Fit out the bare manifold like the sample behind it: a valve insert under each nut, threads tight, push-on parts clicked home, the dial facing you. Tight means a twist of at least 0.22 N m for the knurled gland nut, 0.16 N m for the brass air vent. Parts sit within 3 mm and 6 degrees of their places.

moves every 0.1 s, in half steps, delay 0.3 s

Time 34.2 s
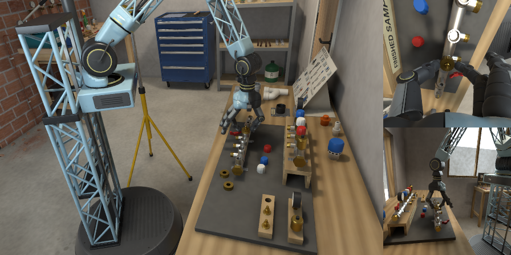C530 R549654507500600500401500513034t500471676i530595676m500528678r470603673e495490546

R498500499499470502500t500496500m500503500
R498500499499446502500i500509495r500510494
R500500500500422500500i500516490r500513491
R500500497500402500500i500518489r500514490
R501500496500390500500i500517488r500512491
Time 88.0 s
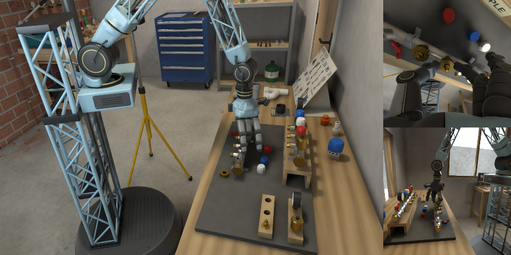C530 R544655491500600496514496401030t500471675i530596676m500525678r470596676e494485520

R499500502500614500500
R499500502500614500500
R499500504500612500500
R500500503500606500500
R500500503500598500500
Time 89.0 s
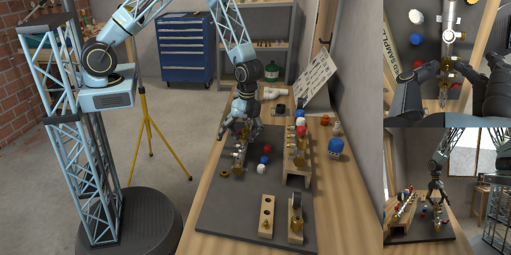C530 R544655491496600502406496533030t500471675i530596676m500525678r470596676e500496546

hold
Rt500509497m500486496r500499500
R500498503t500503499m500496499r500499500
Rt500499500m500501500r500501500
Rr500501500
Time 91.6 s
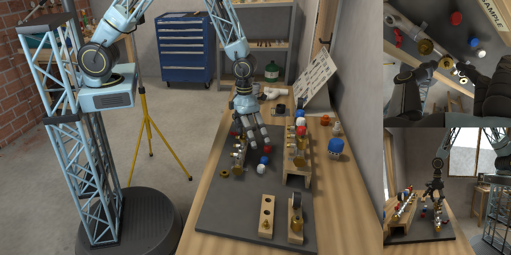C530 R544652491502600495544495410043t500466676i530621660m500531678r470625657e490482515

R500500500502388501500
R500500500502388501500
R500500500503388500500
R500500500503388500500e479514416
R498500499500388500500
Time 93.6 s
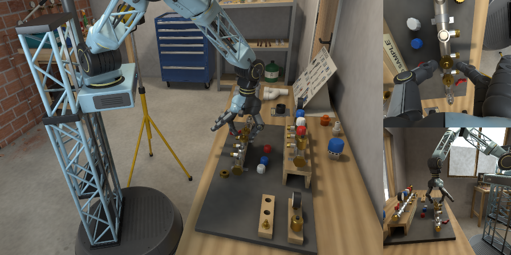C530 R544652491496600501406495534043t500466676i530621660m500531678r470625657e475501450

R499512502500492500500
hold
hold
hold
R500500500t500503500i500503497m500497500
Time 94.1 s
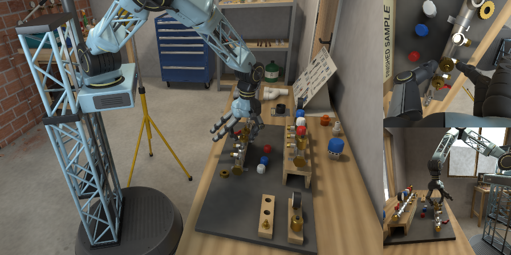C530 R544655491495600500400495495043t500466676i530621660m500531678r470625657e477506447

Rt500505500m500495500
hold
Rt500505500m500495500
Rt500499500m500495500
R500502500500502500500t500499500m500495500
R500502500500512500500t500505499i500503497m500494498r500498502
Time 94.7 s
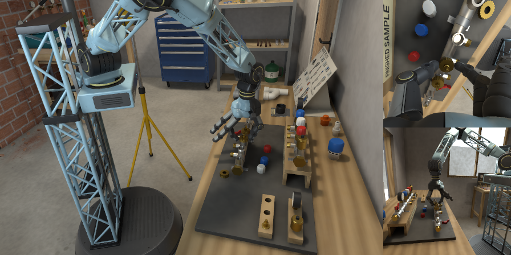C530 R544655491496600500400496495036t500469676i530621661m500528678r470625657e477506447

R500500500500528500500t500512497i500499500m500487495r500494505e500498503
R502500501500552500500t500516495i500496503m500481492r500493506
R500500500500572500500i500494505m500481493r500492506
R500498500500590500500i500495503m500480493r500492506
R499498502500598500500i500497502r500492506
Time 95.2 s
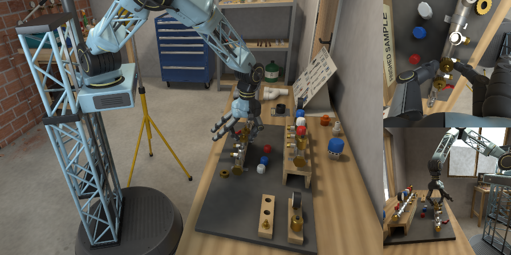C530 R544655491495600500400495508031t500470676i530617664m500524678r470621660e477506447

R500498503500602500500i500497502r500492505
R502498501500602500500i500493504r500492505e508470540
R502498501500604500500i500494503r500492505
R500500500500606500500i500496503r500492505
R502498501500608500500i500495503r500492504
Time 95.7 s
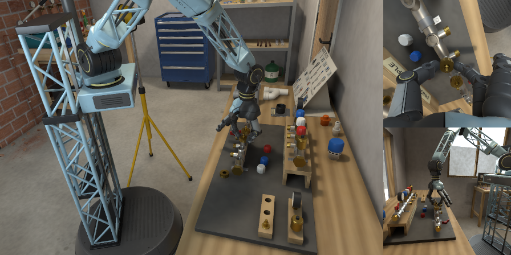C530 R544655491497600503432495573030t500471676i530610669m500524677r470610668e478499455

R502498501498608499500i500496502r500493504
R502498501498608499500i500501499r500494503
R502498501500610500500i500500499
R502500501500612500500i500498501
R502500501500612500500
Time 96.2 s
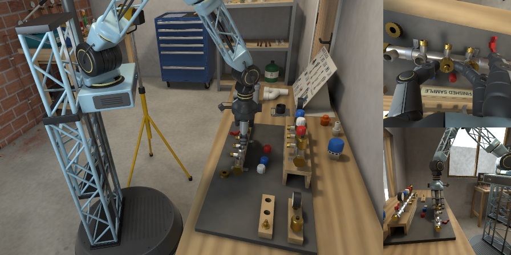C530 R544656491501600504528495596030t500471675i530600674m500525678r470598675e481491469

R502498501499612502500i500495502
R500498500499612502500
R500500500500614500500e517490569
R500500500498614499500i500498501
R500500500500612500500
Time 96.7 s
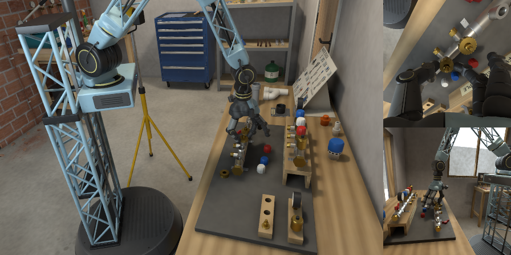C530 R544655491504600502596496529030t500471675i530597675m500524678r470595676e486485487

R500498500499612502500
R500498500499612502500
R500500500499612502500
R500500500500612500500
R499498502500614500500
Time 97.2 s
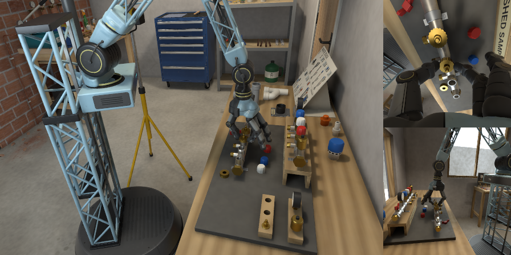C530 R544656491503600498576496435030t500471675i530595676m500524678r470595676e490484504

R499498502499614502500e514512564
R499500502499612502500
R499500502499612502500
R499498502500612500500
R499498502500612500500
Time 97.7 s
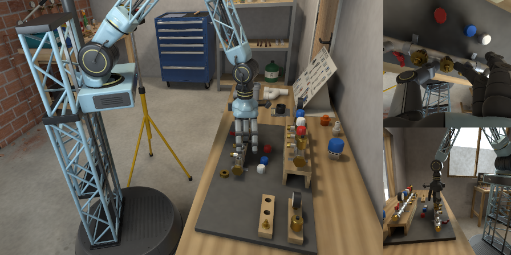C530 R544656491500600496495496400030t500471675i530595676m500525678r470595676e494486521

R499500502500612500500
R499500502499612502500
R500498503499612502500
R499498504499608502500
R500498503500598500500
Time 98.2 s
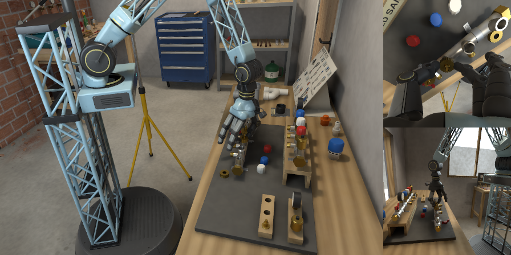C530 R544656491496600499409496459030t500471675i530595676m500525678r470595676e498491536

R500500503500578500500
R499500502500556500500
R498498496500534500500
R496498495500516500500
hold
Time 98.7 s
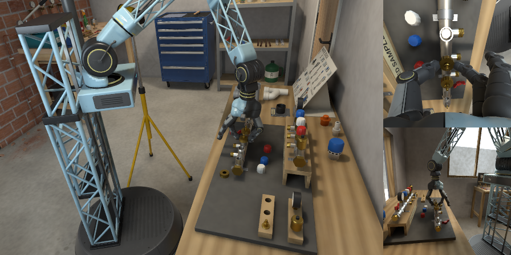C530 R544656492496600502407495536030t500471675i530595676m500524678r470595676e501497547

R495500497
hold
Rt500508498m500489496
R495498497t500501500m500499500
Rt500499500m500501500
R496498495
Rt500500499m500501500
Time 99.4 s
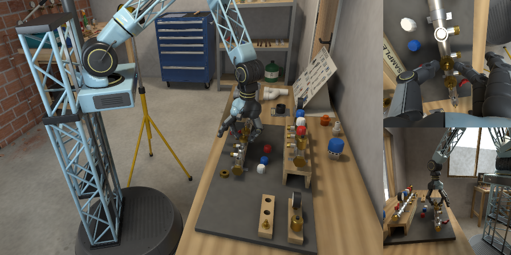C530 R544656492496600503414495550030t500471676i530595676m500525678r470595676e501498549

Rt500499500
R499500502500494500500t500496500m500504500
R499500502500482500500
R500502500500466500500m500502500
R500504497500446500500t500499500i500514493m500502500r500513493
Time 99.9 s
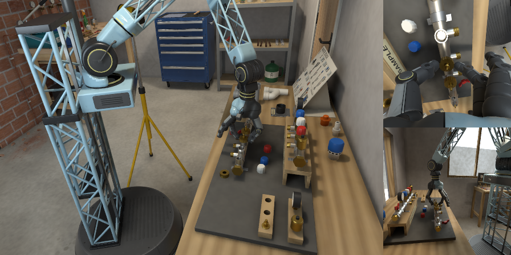C530 R544655491496600503414495550035t500469676i530595676m500527678r470595676e501498549

R500506500500434500500t500501500i500519489r500519489
R500504500500434500500t500501500i500522486r500523486
R500502500500446500500i500515489r500516489
R500502500500464500500i500511491r500511492
R498502499500478500500i500507494r500506495
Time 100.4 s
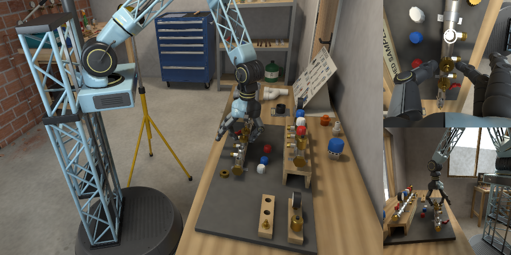C530 R544656491496600501403495523042t500466676i530602673m500530678r470602673e501496545

R500502500500488500500
R500500500500494500500r500502498
hold
Rr500501499
Rr500503497
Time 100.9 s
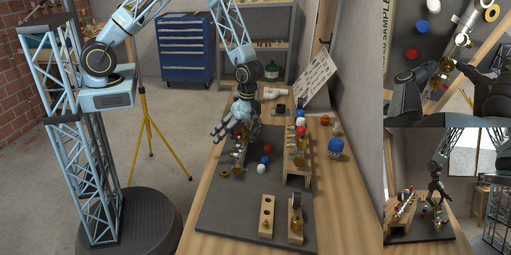C530 R544657491495600500401495486042t500466676i530624658m500531678r470623658e500494541

hold
R498500499t500503500m500496500r500502498
R498500496t500505500m500495500r500502498
Rm500495500
Rt500499500m500494500
Rt500499500m500494500
Rt500512497i500498502m500483494r500501499
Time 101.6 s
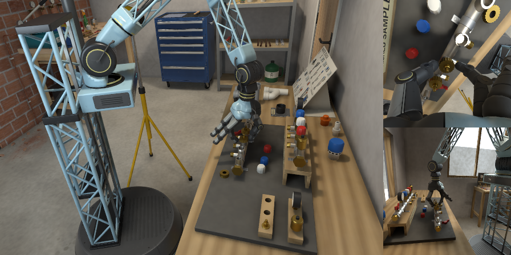C530 R544657491495600500401495485037t500468676i530624657m500528678r470622660e500494541

Rt500527490i500493506m500465483r500498501
Rt500537483m500451470r500495504
Ri500492506m500452471r500493505
Rt500536484i500492506m500451471r500495504
R498498499500504500500i500492506r500497502
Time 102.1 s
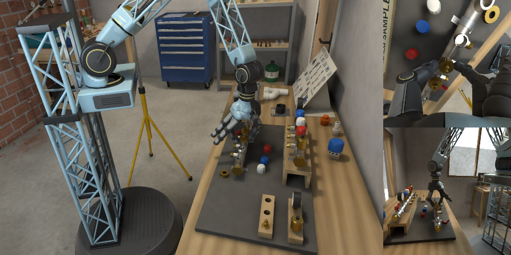C530 R543657491495600500401495485031t500470676i530622659m500524678r470619662e500494541

R498498499500516500500i500492505r500499500
R498498499500530500500i500492505r500499501
R500498500498544499500i500492505r500496502
R499498502498552499500i500492505r500494503
R499498502500554500500
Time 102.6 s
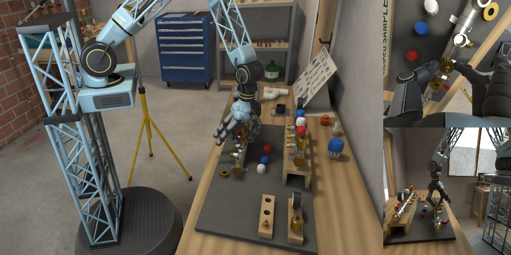C530 R544657491495600500400495493029t500472675i530608669m500524678r470608670e500495541

R499498502500554500500r500495503
R498498499500556500500r500494503
R499498502500552500500
R498498499500544500500
R498498499500532500500r500497501
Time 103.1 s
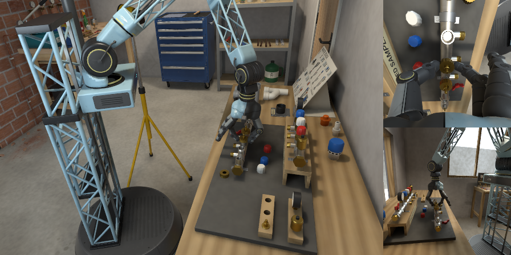C530 R544657491496600501407496536029t500472675i530599675m500524678r470602673e501497547

R498498499500520500500
hold
hold
Rt500528489m500458479
R497496500t500511497m500483494
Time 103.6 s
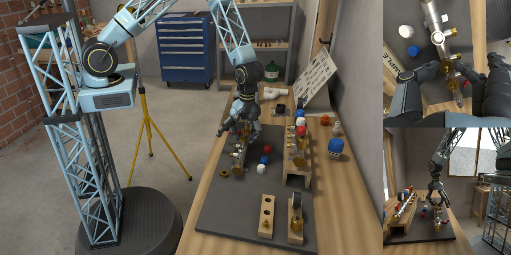C530 R544657491496600503419495558029t500472675i530599675m500524678r470595676e502500550

Rt500499500m500499500
R498494499m500501500
R500484500
R500468500t500501499m500500499
R500446500t500499499m500502499
R499434494500500500500t500496500i500507496m500506500r500509496
R499444474500496500500i500514491r500518490
